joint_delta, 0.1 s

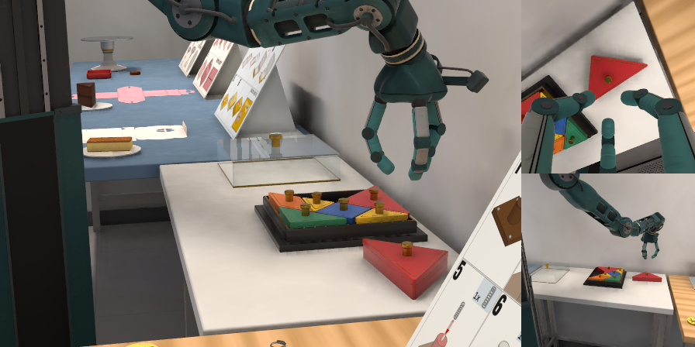R joints -15 48 53 37 -85 113, 610 208 163, 0 0 -100, -11 -99 0, 40, tips 0 -28 153, 24 14 153, -24 14 152. Torso joints 811. Base. Camera 1312 -770 439, -70 68 -23, 70 71 -2

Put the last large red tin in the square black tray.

R499501506499495505501i500500500m500501499 T488 B500500500
